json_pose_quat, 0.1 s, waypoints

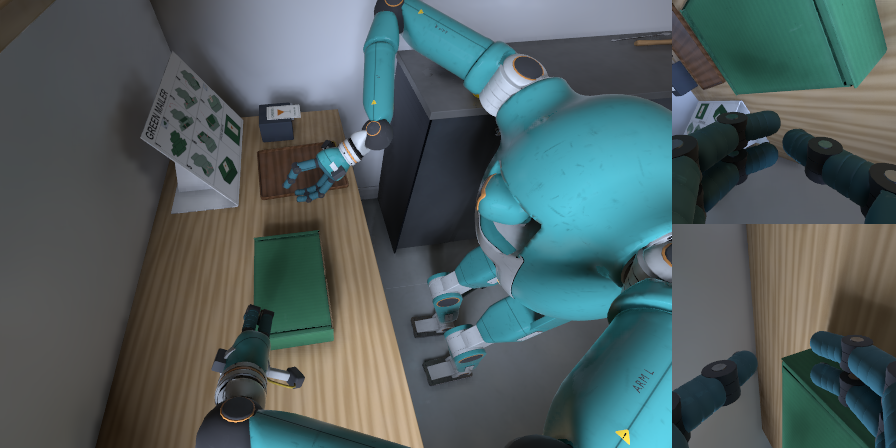R 560 -194 941, 85 13 -51, -50 -6 -86, 34, tips 0 -26 145, 12 25 147, -12 25 147. L 652 146 970, 9 -74 -67, 49 62 -61, 1, tips 0 8 140, 12 -10 143, -12 -11 143. Base. Camera 532 352 1508, -8 -60 -80, -99 14 0
{"right": {"position": [0.560, -0.194, 0.941], "rotation": [0.379, -0.652, 0.572, -0.321], "gripper": 0.034, "thumb": [0.000, -0.026, 0.145], "index": [0.012, 0.025, 0.147], "middle": [-0.012, 0.025, 0.147]}, "left": {"position": [0.652, 0.146, 0.970], "rotation": [0.141, 0.218, 0.888, -0.380], "gripper": 0.001, "thumb": [0.000, 0.008, 0.140], "index": [0.012, -0.010, 0.143], "middle": [-0.012, -0.011, 0.143]}, "base": [0.000, 0.000, 0.000]}

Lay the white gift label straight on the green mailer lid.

{"right": {"position": [0.553, -0.314, 0.941], "rotation": [0.427, -0.619, 0.547, -0.367], "index": [0.012, 0.024, 0.147]}, "left": {"position": [0.629, 0.159, 0.965], "rotation": [0.122, 0.247, 0.933, -0.231], "gripper": 0.019, "thumb": [0.000, 0.019, 0.145], "index": [0.012, -0.018, 0.146], "middle": [-0.012, -0.018, 0.146]}, "base": [-0.001, 0.000, 0.000]}
